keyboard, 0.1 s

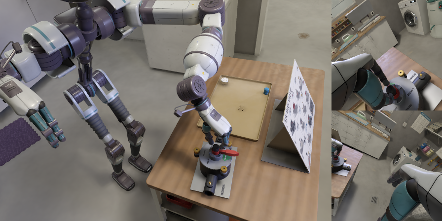R -408 502 490, 0 100 0, 77 0 -64, 119, tips 21 -14 152, 30 130 154, 6 130 155. L 104 821 636, 0 100 1, -82 -1 57, 12, tips 22 -35 153, 23 -79 155, 9 -56 78. Base. Camera 1795, -8 69 72, 99 12 0

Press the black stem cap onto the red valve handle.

L> d2 r3 w12 q1 z8 thumb 0 4 0 index 0 -4 0 middle 0 1 4
